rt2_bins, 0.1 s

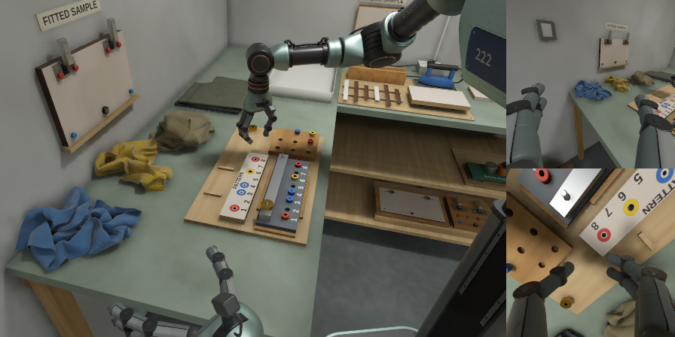R 401 -503 89, -1 1 -100, 90 44 -1, 47, tips 0 -33 145, 12 31 146, -12 31 146. L 593 102 230, 63 -77 -7, -77 -63 -5, 126, tips 0 75 145, 12 -74 147, -12 -74 147. Base. Camera 525 388 635, -10 -79 -60, -99 11 3

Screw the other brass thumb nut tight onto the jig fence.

0 128 111 128 127 128 161 160 128 128 128 128 128 128 128 128 128 128 128 128 128 128 128 0 128 128 128 128 128 128 128 128 128 128 128 128
